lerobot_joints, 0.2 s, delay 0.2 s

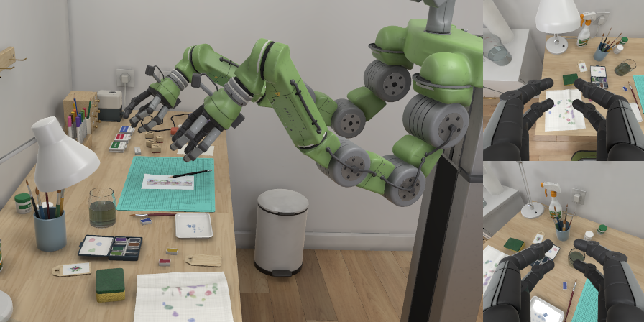R joints -6 44 57 16 42 -82 92, 816 -41 319, 68 37 -63, 48 -88 0, 30, tips 18 -23 146, 18 23 147, -18 23 147, -18 -23 147. L joints 19 30 71 46 144 134 -150, 670 339 391, 67 0 -74, 0 -100 0, 30, tips 18 23 146, 18 -23 146, -18 -23 146, -18 23 146. Torso joints 589. Camera 630 1473 811, -7 -93 -37, -100 5 5
{"right_j1.pos": -6.3, "right_j2.pos": 44.5, "right_j3.pos": 56.6, "right_j4.pos": 16.1, "right_j5.pos": 41.8, "right_j6.pos": -81.9, "right_j7.pos": 92.1, "right_grip.pos": 24, "right_thumb_x.pos": 18.4, "right_thumb_y.pos": -22.8, "right_thumb_z.pos": 146.5, "right_index_x.pos": 18.4, "right_index_y.pos": 22.9, "right_index_z.pos": 146.5, "right_middle_x.pos": -18.4, "right_middle_y.pos": 22.9, "right_middle_z.pos": 146.5, "right_ring_x.pos": -18.4, "right_ring_y.pos": -22.9, "right_ring_z.pos": 146.5, "left_j1.pos": 18.6, "left_j2.pos": 29.9, "left_j3.pos": 70.7, "left_j4.pos": 45.9, "left_j5.pos": 143.6, "left_j6.pos": 133.6, "left_j7.pos": -149.9, "left_grip.pos": 24, "left_thumb_x.pos": 18.4, "left_thumb_y.pos": 23.0, "left_thumb_z.pos": 146.5, "left_index_x.pos": 18.4, "left_index_y.pos": -22.7, "left_index_z.pos": 146.4, "left_middle_x.pos": -18.4, "left_middle_y.pos": -22.7, "left_middle_z.pos": 146.4, "left_ring_x.pos": -18.4, "left_ring_y.pos": 22.6, "left_ring_z.pos": 146.4, "t1.pos": 588.5}

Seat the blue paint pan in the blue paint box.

{"right_j1.pos": -6.3, "right_j2.pos": 45.1, "right_j3.pos": 56.5, "right_j4.pos": 16.1, "right_j5.pos": 42.0, "right_j6.pos": -82.5, "right_j7.pos": 92.5, "right_grip.pos": 24, "right_thumb_x.pos": 18.4, "right_thumb_y.pos": -23.3, "right_thumb_z.pos": 146.7, "right_index_x.pos": 18.4, "right_index_y.pos": 23.4, "right_index_z.pos": 146.3, "right_middle_x.pos": -18.4, "right_middle_y.pos": 23.4, "right_middle_z.pos": 146.3, "right_ring_x.pos": -18.4, "right_ring_y.pos": -23.5, "right_ring_z.pos": 146.3, "left_j1.pos": 18.7, "left_j2.pos": 30.8, "left_j3.pos": 70.6, "left_j4.pos": 45.5, "left_j5.pos": 143.2, "left_j6.pos": 134.2, "left_j7.pos": -150.3, "left_grip.pos": 24, "left_thumb_x.pos": 18.4, "left_thumb_y.pos": 22.7, "left_thumb_z.pos": 146.6, "left_index_x.pos": 18.4, "left_index_y.pos": -22.8, "left_index_z.pos": 146.2, "left_middle_x.pos": -18.4, "left_middle_y.pos": -22.8, "left_middle_z.pos": 146.2, "left_ring_x.pos": -18.4, "left_ring_y.pos": 22.9, "left_ring_z.pos": 146.2, "t1.pos": 548.4}
